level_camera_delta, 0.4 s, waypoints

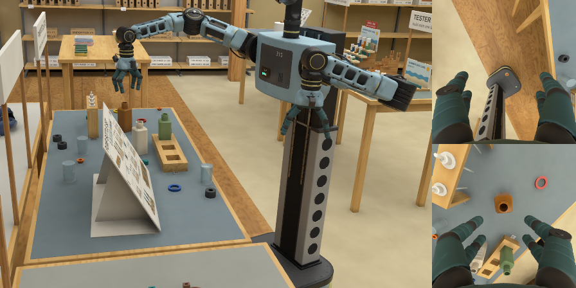R -350 529 2021, 2 100 -1, 68 0 74, 66, tips 19 -41 131, 19 41 131, -19 41 131, -19 -41 131. L 298 478 1413, 0 100 -1, -99 0 10, 112, tips 19 66 131, 19 -66 131, -19 -66 131, -19 66 131. Base. Camera 728, 2 35 94, 100 -5 0

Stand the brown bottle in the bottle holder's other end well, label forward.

R485596513501490501501t500500500i500500500m500500500r500500500 L500500500500500500500
